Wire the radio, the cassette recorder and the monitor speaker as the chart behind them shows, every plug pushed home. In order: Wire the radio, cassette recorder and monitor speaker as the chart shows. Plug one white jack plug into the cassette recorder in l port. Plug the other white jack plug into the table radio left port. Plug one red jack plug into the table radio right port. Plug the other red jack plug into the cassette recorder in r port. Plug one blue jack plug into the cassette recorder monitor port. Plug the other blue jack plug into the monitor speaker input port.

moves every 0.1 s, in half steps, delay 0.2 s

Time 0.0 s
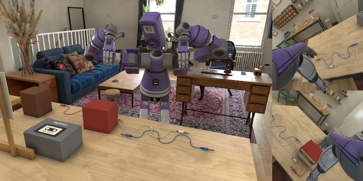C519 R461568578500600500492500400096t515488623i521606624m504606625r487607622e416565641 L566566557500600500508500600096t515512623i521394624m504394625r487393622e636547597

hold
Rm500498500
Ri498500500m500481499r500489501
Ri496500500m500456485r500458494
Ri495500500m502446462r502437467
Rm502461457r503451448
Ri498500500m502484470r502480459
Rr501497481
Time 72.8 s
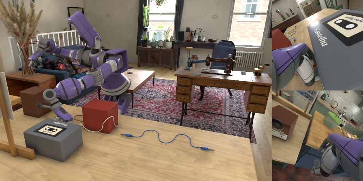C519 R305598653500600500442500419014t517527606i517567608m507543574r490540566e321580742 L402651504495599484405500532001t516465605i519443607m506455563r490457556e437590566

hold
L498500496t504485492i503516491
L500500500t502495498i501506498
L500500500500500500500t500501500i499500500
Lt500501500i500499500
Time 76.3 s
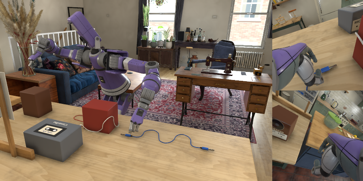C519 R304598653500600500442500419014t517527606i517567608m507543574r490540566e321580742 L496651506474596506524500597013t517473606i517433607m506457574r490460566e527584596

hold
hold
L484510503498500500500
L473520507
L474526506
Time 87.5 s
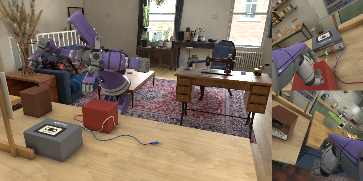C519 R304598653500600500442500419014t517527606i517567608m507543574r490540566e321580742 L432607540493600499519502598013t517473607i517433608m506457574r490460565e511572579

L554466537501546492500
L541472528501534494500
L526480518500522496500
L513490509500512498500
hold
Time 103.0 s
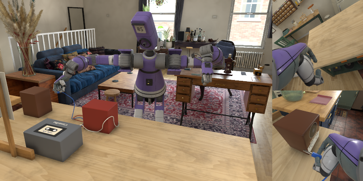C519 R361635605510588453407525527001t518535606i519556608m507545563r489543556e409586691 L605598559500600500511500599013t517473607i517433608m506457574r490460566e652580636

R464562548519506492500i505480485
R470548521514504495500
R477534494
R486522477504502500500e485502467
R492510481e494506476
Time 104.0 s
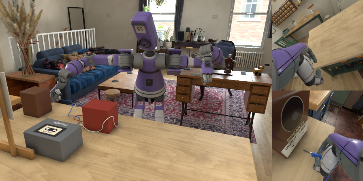C519 R352651613514594467410526535001t518535606i519556608m507545563r489543556e406585684 L605598559500600500511500599013t517473607i517433608m506457574r490460566e652580636

R493500471
R492500481
R493498485
R495498486
R495500486
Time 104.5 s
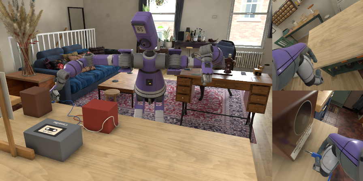C519 R350651607514593467410526536001t518535606i519556608m507545563r489543556e404585679 L605598559500600500511500599013t517473607i517433608m506457574r490460566e652580636

R495500486
R495500484
R495500486
hold
hold
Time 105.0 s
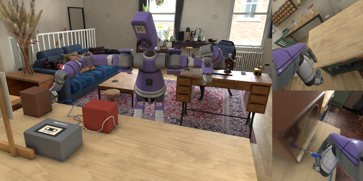C519 R348651603514593466410526536001t518535606i519556608m507545563r489543556e403584675 L605598559500600500511500599013t517473607i517433608m506457574r490460566e652580636

R500500500
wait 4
R500500502
hold
hold
hold
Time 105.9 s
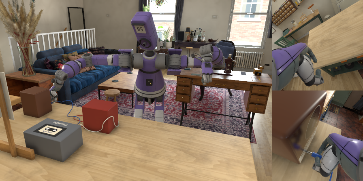C519 R348651603514593466410526536001t518535606i519556608m507545563r489543556e402584674 L605598559500600500511500599013t517473607i517433608m506457574r490460566e652580636

R497500494
R495500488
R497500486
R497498484
R496498478
R498500478500500498500
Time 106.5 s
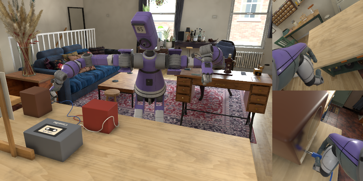C519 R348651602514593467410526536001t518535606i519556608m507545563r489543556e402584672 L605598559500600500511500599013t517473607i517433608m506457574r490460566e652580636

R498498482495500492500
R498498484492500483500t503519489
R499500486490498475500
R499500486487498473500
R499500486487498473500
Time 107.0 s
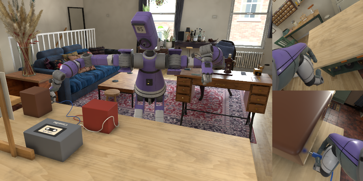C519 R347651600521591464413535536001t517535606i519557608m507545563r489543556e401583669 L605598559500600500511500599013t517473607i517433608m506457574r490460566e652580636

R499500486490498477500
R498498484493498485500
hold
R501500486500498504500
R501498488505498514500
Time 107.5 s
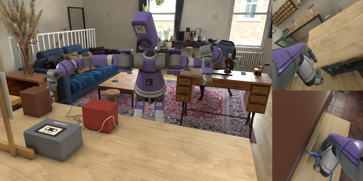C519 R347651599538582457422553532001t517535606i519556608m507545563r489543556e401583665 L605598559500600500511500599013t517473607i517433608m506457574r490460566e652581636

R501498488508500521500
R501498488511500527500
R501498488511498529500
R501498488509498527500
R500498484506498518500
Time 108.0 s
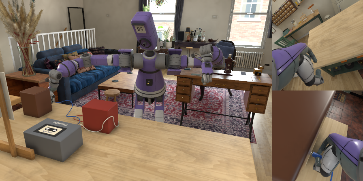C519 R347651598523590463414537536001t517535606i519556608m507545563r489543556e401583668 L605598559500600500511500599013t517473607i517433608m506457574r490460566e652580636

R498498482503498510500
R496498478
R496498478
R498498480
hold
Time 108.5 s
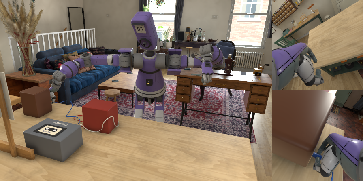C519 R346651597513593467411526537001t517535606i519556608m507545563r489543556e401583667 L605598559500600500511500599013t517473607i517433608m506457574r490460566e652580636

hold
R499500492t502510495i502489493
R500500500t501500500i500499500e503506506
R500500500t500499500i500501500e502508504
Rt500498500i500501500
Rt500498499i500501499
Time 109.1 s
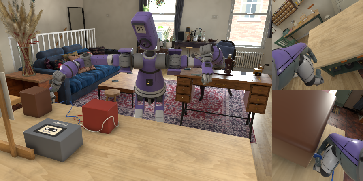C519 R346651597513593466410526536003t517534606i518558608m507545563r489543556e401584668 L605598559500600500511500599013t517473607i517433608m506457574r490460566e652581636

R500498500t500497500i500502500
R499480508t500492501i499509499m500499504r500498504
R499460514m500499506r500499505
R514452519502494502500t500497500i499505500m500500506r501499505
R534454519504488502500t501501500m499500506r501499505
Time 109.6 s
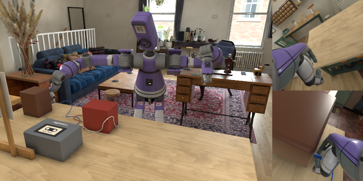C519 R346650598513593466410526536010t516529606i518562608m507545564r489542557e401584669 L605598559500600500511500599013t517473607i517433608m506457574r490460566e652581636

R560452520506480503500m499499505r500499505e517508553
R586450518505474506500m500499504r500499504e520512560
R599452511501472508500e524510562
R605452508501470508500e523508554
R607452504499470508500e520502544
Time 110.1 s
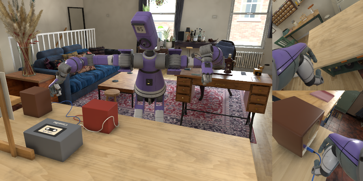C519 R358636603514595471405521524014t517527606i517568608m506543573r490540565e405585681 L605598559500600500511500599013t517473607i517433608m506457574r490460566e652580636

R604454500501470506500e515502535
R604454494503470506500e507502515
R599452485505470508500e495498494
R599450469509468509500e481492468
R594450457511470509500e468486437
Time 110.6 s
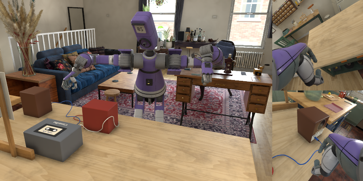C519 R388622604513596476401512495014t517527606i517568608m506543574r490540566e409586691 L605598559500600500511500599013t517473607i517433608m506457574r490460566e652580636

R593450445515470509500
R589450439517470508500
R590448435517468510500
R589450437517470510500
R579456438513472509500
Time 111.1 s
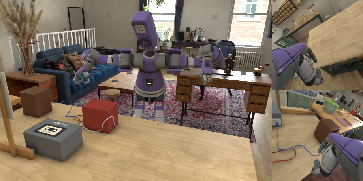C519 R410610593508599488404505472014t517527606i517568608m506543574r490540566e402581673 L605598559500600500511500599013t517473607i517433608m506457574r490460566e652580636

R563464444509476507500
R546472455505482506500e509474429
R531480469502488504500e508474455
R514488483
R504498496500498500500
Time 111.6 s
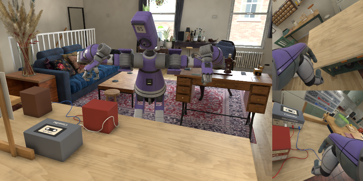C519 R430599578501600500414500450014t517527606i517568608m506543574r490540566e401572642 L605598559500600500511500599013t517473607i517433608m506457574r490460566e652580636

hold
hold
hold
hold
hold
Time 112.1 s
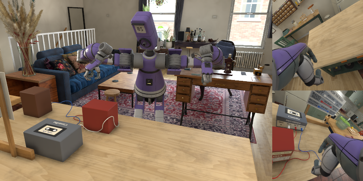C519 R431598577500600500414500448014t517527606i517568608m506543574r490540566e401572641 L605598559500600500511500599013t517473607i517433608m506457574r490460566e652580636

hold
hold
hold
hold
hold
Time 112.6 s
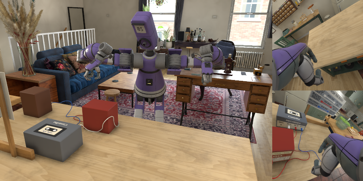C519 R431598577500600500414500448014t517527606i517568608m506543574r490540566e401572641 L605598559500600500511500599013t517473607i517433608m506457574r490460566e652580636

hold
hold
hold
hold
hold
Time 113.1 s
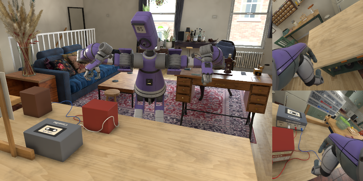C519 R431598577500600500414500448014t517527606i517568608m506543574r490540566e401572641 L605598559500600500511500599013t517473607i517433608m506457574r490460566e652580636

done
